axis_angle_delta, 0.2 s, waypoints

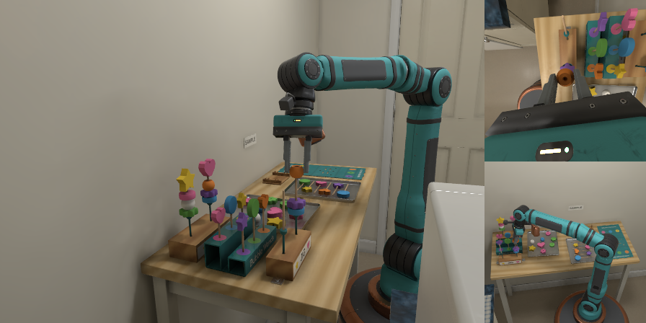R 422 448 213, 1 31 -95, 100 -1 0, 32. Camera 355 1215 413, 24 -94 -23, -97 -24 -4

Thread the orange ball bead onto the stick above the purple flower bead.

position: 0.0 0.0 -0.9; gripper: 3.0
